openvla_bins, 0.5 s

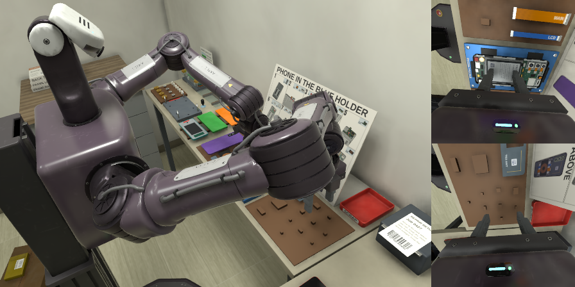R 273 154 821, 11 81 58, 88 -35 31, 61. L 133 107 1011, 12 81 58, 88 -35 31, 42. Base. Camera 723, -11 -80 -58

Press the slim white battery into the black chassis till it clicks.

129 128 129 128 128 128 140 127 114 118 128 130 128 29 128 128 128
